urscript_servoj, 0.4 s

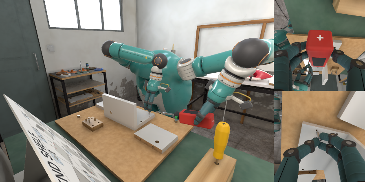R joints 140 12 -84 92 99 -87 86, 356 162 78, 24 -11 -97, 90 39 18, 0, tips 0 -7 145, 12 8 146, -12 4 145. L joints 96 114 -67 97 -48 88 9, 416 430 143, 0 -40 -91, 100 1 -1, 35, tips 0 26 144, 12 -26 146, -12 -26 146. Torso joints 391. Base. Camera 874 567 391, -69 -64 -32, -67 74 -3
servoj([2.4414, 0.2012, -1.4688, 1.6006, 1.7364, -1.5223, 1.5019]) # right
rq_move(255) # right
set_thumb([0.000, -0.007, 0.145]) # right
set_index([0.012, 0.008, 0.146]) # right
set_middle([-0.012, 0.004, 0.145]) # right
servoj([1.6786, 1.9891, -1.1732, 1.6897, -0.8427, 1.5430, 0.1598]) # left
rq_move(183) # left
set_thumb([0.000, 0.026, 0.144]) # left
set_index([0.012, -0.026, 0.146]) # left
set_middle([-0.012, -0.026, 0.146]) # left
set_torso([0.391])
set_base([0.000, 0.000, 0.0000])

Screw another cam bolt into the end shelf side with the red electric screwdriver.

servoj([2.4372, 0.2392, -1.4788, 1.7081, 1.6554, -1.4579, 1.5984]) # right
set_thumb([0.000, -0.004, 0.144]) # right
set_index([0.012, 0.003, 0.144]) # right
set_middle([-0.012, 0.002, 0.145]) # right
servoj([1.6791, 1.9896, -1.1726, 1.6875, -0.8399, 1.5450, 0.1584]) # left
rq_move(213) # left
set_thumb([0.000, -0.003, 0.132]) # left
set_index([0.012, -0.001, 0.137]) # left
set_middle([-0.012, 0.000, 0.136]) # left
